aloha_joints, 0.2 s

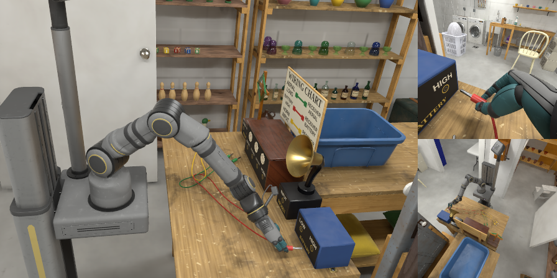R joints 32 42 14 100 76 -32 -7, 572 -256 57, 59 -3 -80, -4 -100 0, 2, tips 14 29 105, 13 49 106, 6 38 52. Torso joints 521. Base. Camera 167 -993 847, 18 86 -48, 98 -17 6
[0.557, 0.729, 0.250, 1.737, 1.318, -0.567, -0.126, 0.03, 0.014, 0.029, 0.105, 0.013, 0.049, 0.106, 0.006, 0.038, 0.052, 0.521, 0.000, 0.000, 0.000]

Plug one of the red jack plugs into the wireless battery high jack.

[0.550, 0.786, 0.246, 1.653, 1.327, -0.538, -0.178, 0.00, 0.016, 0.052, 0.095, 0.018, 0.026, 0.095, 0.005, 0.038, 0.052, 0.521, 0.000, 0.000, 0.000]
